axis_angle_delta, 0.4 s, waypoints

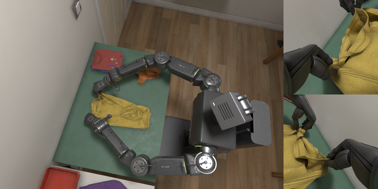R 722 -92 70, 22 16 -96, 78 56 27, 0, tips 13 33 105, 18 44 106, 4 42 105, -11 38 103, -23 40 92. L 718 71 25, 13 -6 -99, -91 39 -14, 2, tips 12 -25 104, 18 -40 105, 4 -40 105, -10 -38 103, -23 -40 92. Base. Camera 423 269 1155, 1 -36 -93, -98 -20 7

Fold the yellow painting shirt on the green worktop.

right position: -0.2 3.1 -0.9; rotation: 0.08 -0.01 1.00 2.9; thumb: 0.2 2.1 -0.9; index: -0.2 -1.4 -0.5; middle: 0.0 -0.4 -0.3; ring: 0.0 0.0 0.0; little: 0.0 0.0 0.0
left position: 0.0 0.0 0.0; gripper: 0.0; thumb: 0.2 -1.7 -0.5; index: -0.1 1.1 -0.5; middle: 0.0 0.4 -0.2; ring: 0.0 0.0 0.0; little: 0.0 0.0 0.0
base: 0.0 0.0 0.0
